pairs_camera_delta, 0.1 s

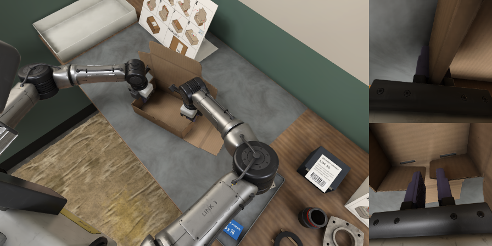R 33 -32 908, 3 42 91, 51 -78 35, 21. L -177 -112 1003, 2 44 90, 85 46 -24, 9. Base. Camera 878, -2 -44 -90

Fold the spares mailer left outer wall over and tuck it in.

R: position x=-1 y=+6 z=+1 rotation rx=-0.9 ry=-0.5 rz=+0.1 grip=+1 | L: position x=-2 y=+2 z=+0 rotation rx=+0.7 ry=-1.1 rz=+0.5 grip=-8 | base forward=+0 left=+0 turn_left=+0.0
